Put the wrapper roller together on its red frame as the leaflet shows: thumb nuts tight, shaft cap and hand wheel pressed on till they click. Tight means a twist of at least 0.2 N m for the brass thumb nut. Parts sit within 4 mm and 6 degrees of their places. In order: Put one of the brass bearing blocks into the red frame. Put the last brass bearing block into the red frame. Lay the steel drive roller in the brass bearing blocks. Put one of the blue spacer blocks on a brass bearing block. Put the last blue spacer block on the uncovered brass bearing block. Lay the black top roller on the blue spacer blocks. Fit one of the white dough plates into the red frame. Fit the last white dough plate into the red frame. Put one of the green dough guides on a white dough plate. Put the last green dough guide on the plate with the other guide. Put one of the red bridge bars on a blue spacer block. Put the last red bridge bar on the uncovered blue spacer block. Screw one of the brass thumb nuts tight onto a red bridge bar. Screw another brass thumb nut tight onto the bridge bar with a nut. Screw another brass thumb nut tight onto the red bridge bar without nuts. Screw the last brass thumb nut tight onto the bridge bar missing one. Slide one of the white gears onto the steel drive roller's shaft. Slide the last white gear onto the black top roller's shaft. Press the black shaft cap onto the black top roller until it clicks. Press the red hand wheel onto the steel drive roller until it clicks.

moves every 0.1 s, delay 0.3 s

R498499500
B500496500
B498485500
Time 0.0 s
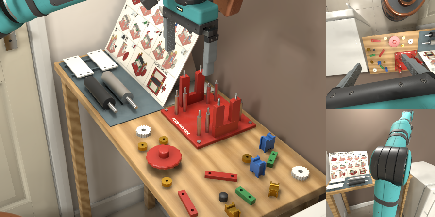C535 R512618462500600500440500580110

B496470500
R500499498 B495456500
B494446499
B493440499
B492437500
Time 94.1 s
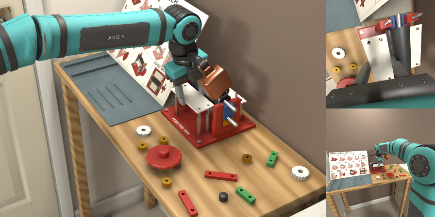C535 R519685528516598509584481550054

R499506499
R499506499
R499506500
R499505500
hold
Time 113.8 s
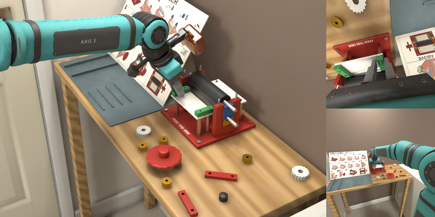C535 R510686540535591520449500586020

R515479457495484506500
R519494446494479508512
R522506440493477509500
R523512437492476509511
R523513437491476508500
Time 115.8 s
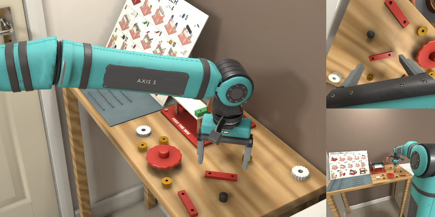C535 R536697474500600500402500518097

hold
R498499501
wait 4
R499511501
R499523501
R499529501
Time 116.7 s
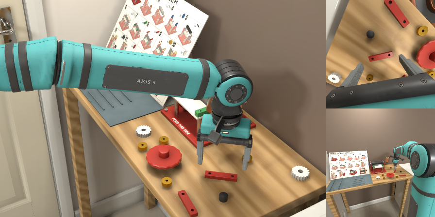C535 R536697474500600500402500518097

R499526500
R498516500
hold
R498502500
hold
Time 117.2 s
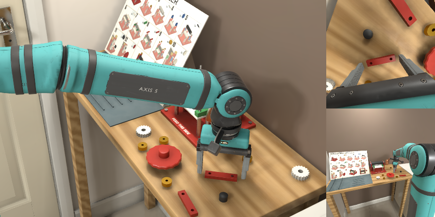C535 R536707475500600500402500518097

R499499500500500500471
hold
hold
hold
hold
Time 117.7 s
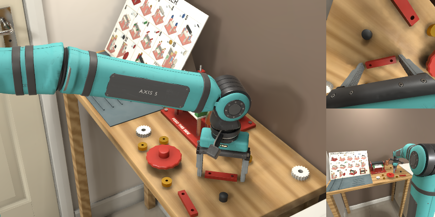C535 R536707475500600500402500518079

hold
R499485500
R499469500
R499448500
R499436503500498499500
R501433515500492500500
R503438531500485500500
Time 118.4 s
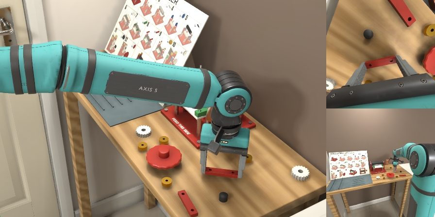C535 R536700475500600500402500518079

R506449548500478500500
R508458560500472500500
R508465566500469500500
R509467569500467500500
R509471569500467500500
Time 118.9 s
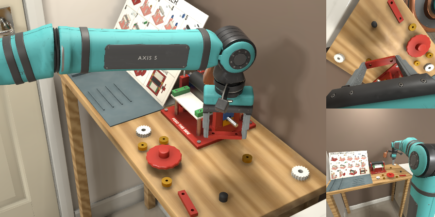C535 R537678487500600500400500498079

R508477567501468500500
R506495552501475500500
R503511534501484500500
R501516517500492500500
R500511507
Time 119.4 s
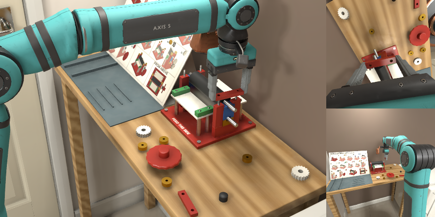C535 R541668513500600500410500456079

hold
hold
hold
hold
R499500499
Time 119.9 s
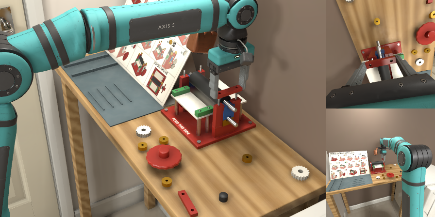C535 R542672517500600500414500449079

R499502499
R499503499
R499504500
R499505500
R499505500
R499505500
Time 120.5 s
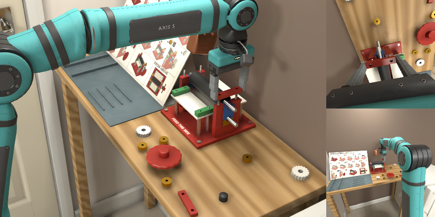C535 R542674517500600500414500449079

R499505500
R499505500
R499505500
R499505500
R499505500
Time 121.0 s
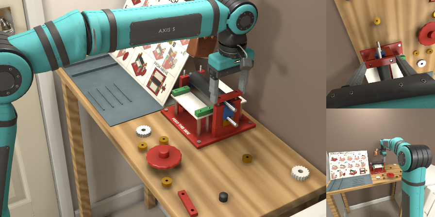C535 R542676517500600500414500450079

R499504500
hold
R498500500501500500510
R498499500501500500505
hold
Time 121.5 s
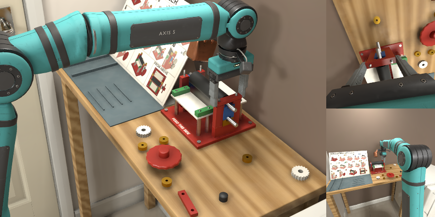C535 R542679517500600500414500450079

hold
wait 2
R499484499
R499469498500501500500
R495456491500507500500
R491456481500514500503
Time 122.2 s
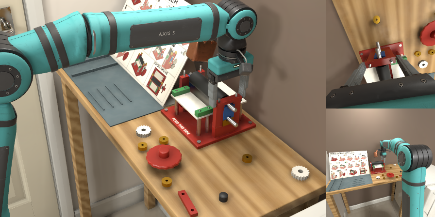C535 R542679517500600500414500450084

R485474468500524500500
R481495457500532500500
R478514450499537500500
R476522448499539500503
R476524447499539500500
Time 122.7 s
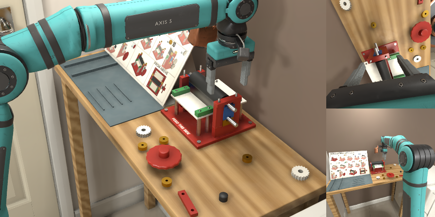C535 R539666511500600501407500464087

R476524448500539500500
R476524448500540500500
R476524448500540500504
R476524447500540500500
R476525447499539500500
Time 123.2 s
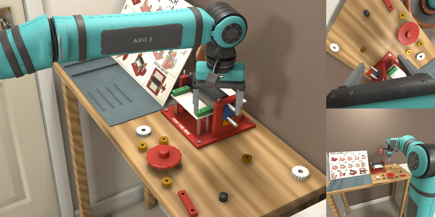C535 R531674490500600500401500517090

R476525447499539500500
R476525447499539499503
R476524448499539499500
R477524449499538499500
R481527458499532500500
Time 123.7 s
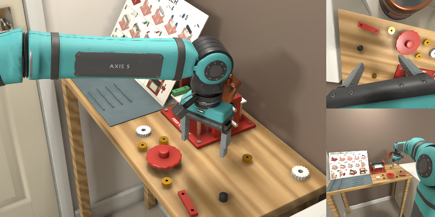C535 R522685470499600501425499566097

R485527469500523500500
R491521482500513500500
hold
R498503497499502500500
hold
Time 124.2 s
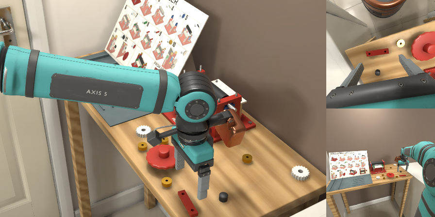C535 R514695452500600501461499592097

hold
hold
R498511500
R499523500
R499529500
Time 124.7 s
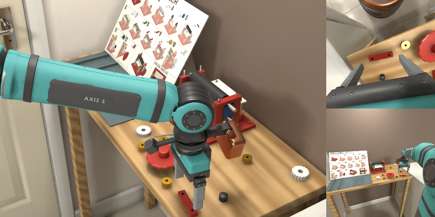C535 R514697451500600500464500593097

R499526500
R499517500
hold
hold
hold
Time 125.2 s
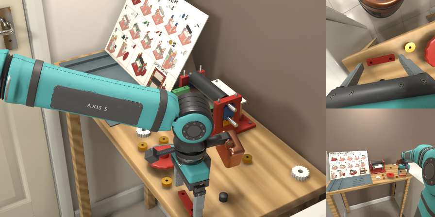C535 R514706451500600500464500593097

R499499500500500499470
hold
hold
hold
hold
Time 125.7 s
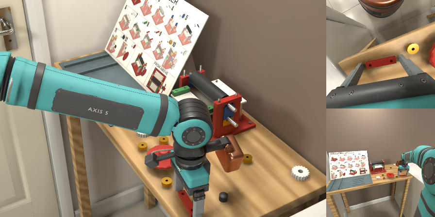C535 R514707451500600500464500593079

hold
R498485503500501500500
R497472508500504500500
R496461525500511500500
R494459542500518500500
R493461556500524500500
R492462563501527500500
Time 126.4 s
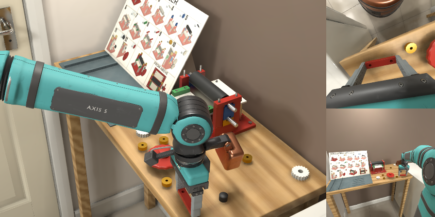C535 R514703452500600500466500594079

R491463565501528500500
R492465566501529500500
R494467567501529500500
R496469568501528500500
R499472569501528500500
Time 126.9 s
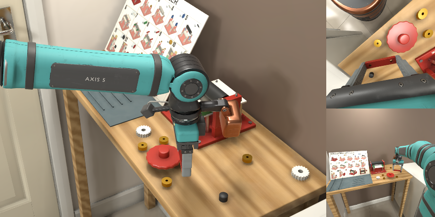C535 R511688474500600500498500600079

R502474570501528501500
R505477572501528501500
R507480572501527501500
R510483573500526500500
R512486572500526500500
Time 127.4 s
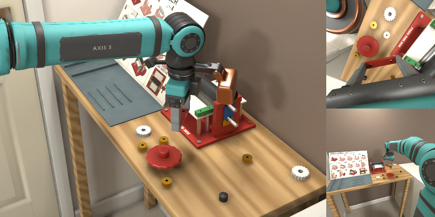C535 R511677501500600500537500593079

R513488572500526500500
R514489572501526500500
R514489572501526500500
R514490569501525500500
R511500555501520500500
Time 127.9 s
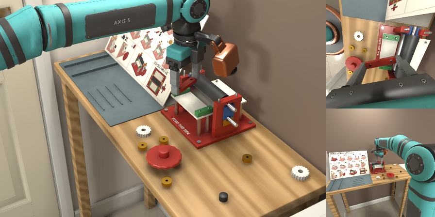C535 R515671530500600499567501574079

R507510538501513500500
R503512520501507500500
R501507508
hold
hold
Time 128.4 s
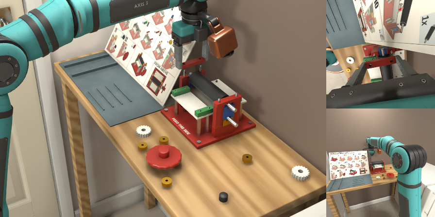C535 R520671552500600500585500552079

hold
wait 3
R500498498
hold
hold
hold
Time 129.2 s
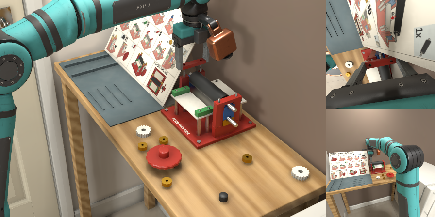C535 R520672554500600500586500551079

hold
R499500500
R499502500
R499504500
R500505499
R500505499
R500506499
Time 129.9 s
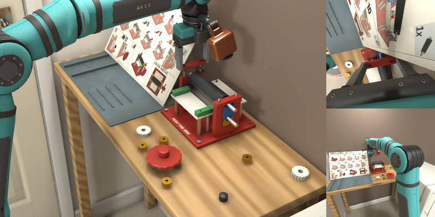C535 R520673554500600500586500551079

R499506499
R499506499
R499505499
R499505499
R499505500
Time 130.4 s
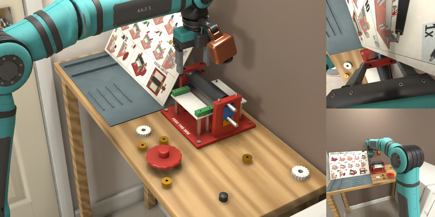C535 R520676554500600500586500551079

R499505500
R499504500
hold
R499501499500500500510
R499499499500500500505
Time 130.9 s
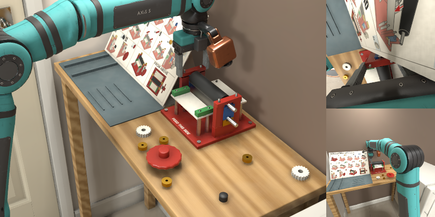C535 R520679554500600500586500551079

R500499499
hold
hold
R499499499
hold
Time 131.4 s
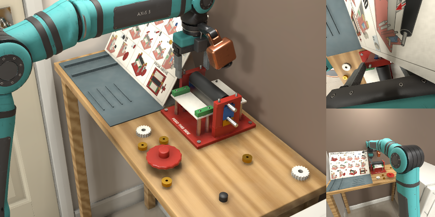C535 R520679554500600500586500551084

hold
R499484499
R498469497500500500493
R492459485501500501500
R485462469503500502491
R478481453505500503500
R474502443507500503491
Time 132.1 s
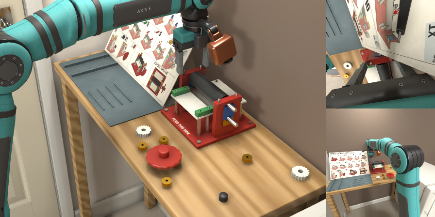C535 R520672553500600500586500551077

R472519440507500504500
R471527438507500504491
R471529438507500504500
R470531438507500504494
R472538443506500504500
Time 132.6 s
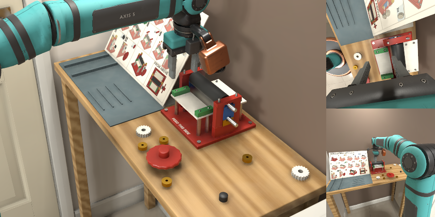C535 R511672532495599509586500551050

R476546451505500503500
R483549466503500502500
R490545480
R495531490
R498516496500500500500
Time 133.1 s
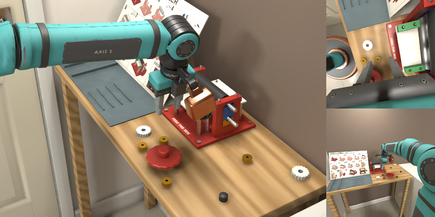C535 R501688511490598518586500551044

hold
hold
R499499500
hold
hold
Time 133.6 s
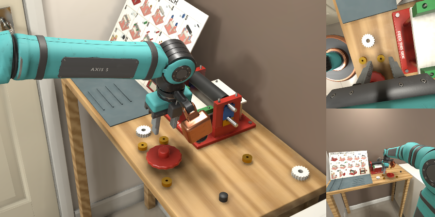C535 R500696509490598518586500551044

R499511499
R498523499
R499529499
R499526500
R499517500
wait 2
